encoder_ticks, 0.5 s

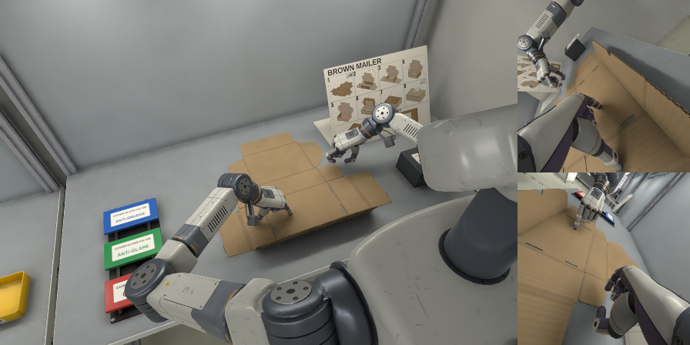R joints 49 34 -46 66 94 -70 -66, 620 -186 29, 3 15 -99, 22 96 15, 18, tips 17 24 106, 17 71 107, 6 44 74, -10 40 66, -22 39 60. L joints 50 43 -66 97 86 -59 -52, 499 110 14, 9 0 -100, 4 100 0, 70, tips 15 12 123, 15 -103 124, 6 -43 75, -10 -40 66, -21 -38 60. Torso joints 671. Base. Camera -62 303 868, 65 -18 -74, -33 -94 -5
2607,2433,1528,2795,3114,1255,1295,18,17,24,106,17,71,107,6,44,74,-10,40,66,-22,39,60,2618,2533,1294,3151,3027,1371,1453,70,15,12,123,15,-103,124,6,-43,75,-10,-40,66,-21,-38,60,671,0,0,2048

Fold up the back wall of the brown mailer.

2605,2387,1522,2712,3103,1265,1230,18,17,24,106,17,70,107,6,44,75,-10,40,67,-21,39,60,2621,2525,1277,3141,3009,1356,1459,55,15,12,123,21,-91,128,6,-43,75,-10,-40,66,-21,-39,60,670,0,0,2048
